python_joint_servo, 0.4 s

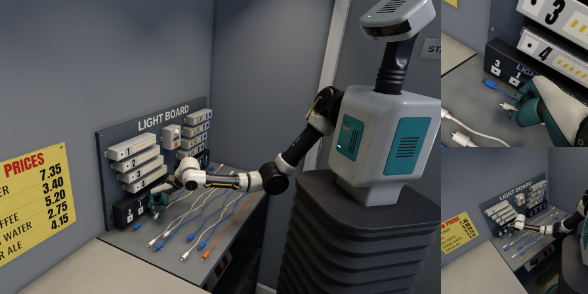R joints 21 10 75 0 -59 40, 576 -329 34, 14 22 -97, 82 -58 -2, 1, tips 15 34 125, 17 57 126, 7 44 67, -10 40 60, -21 40 54. Torso joints 457. Base. Camera 594 624 701, -24 -90 -38, -97 23 6
arm.servo_j([0.368, 0.181, 1.311, -0.001, -1.028, 0.698])
arm.gripper.move(0.001)
arm.move_thumb(0.015, 0.034, 0.125)
arm.move_index(0.017, 0.057, 0.126)
arm.move_middle(0.007, 0.044, 0.067)
arm.move_ring(-0.010, 0.040, 0.060)
arm.move_little(-0.021, 0.040, 0.054)
torso.move(0.457)
base.move(0.000, 0.000, 0.000)

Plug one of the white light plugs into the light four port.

arm.servo_j([0.400, 0.129, 1.268, -0.176, -1.112, 0.940])
arm.gripper.move(0.000)
arm.move_thumb(0.016, 0.043, 0.122)
arm.move_index(0.018, 0.048, 0.122)
arm.move_middle(0.007, 0.045, 0.064)
arm.move_ring(-0.010, 0.041, 0.057)
arm.move_little(-0.021, 0.041, 0.051)
